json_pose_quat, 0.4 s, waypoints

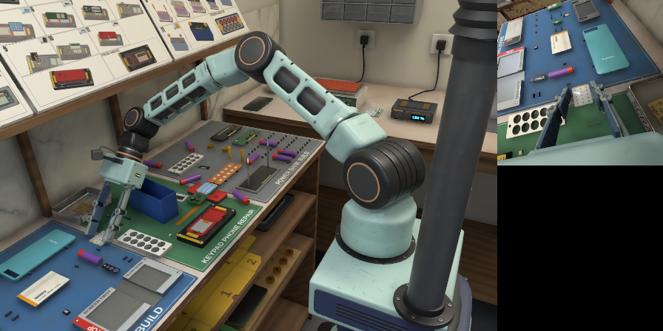R 636 152 24, 2 67 -74, 100 -2 0, 47. Base. Camera -89 671 623, 45 -76 -47, -87 -49 -4
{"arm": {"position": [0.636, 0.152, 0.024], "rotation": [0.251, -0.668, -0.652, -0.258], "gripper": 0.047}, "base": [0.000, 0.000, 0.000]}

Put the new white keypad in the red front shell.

{"arm": {"position": [0.636, 0.152, 0.022], "gripper": 0.037}}
